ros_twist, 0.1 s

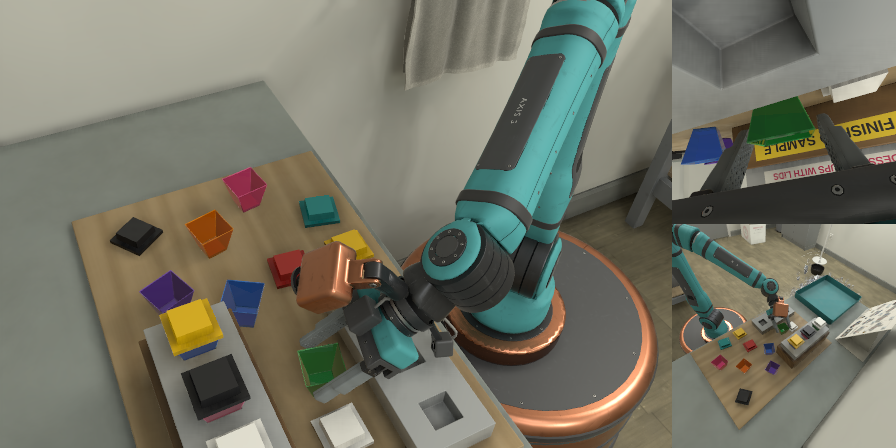R 598 228 54, 77 -14 -62, 18 98 0, 68. Camera 772 639 755, -30 -63 -71, -91 42 1

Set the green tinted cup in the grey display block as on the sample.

twist: {linear: {x: 0.000, y: 0.000, z: 0.000}, angular: {x: 0.00, y: 0.00, z: 0.00}}
gripper: {position: 0.051}
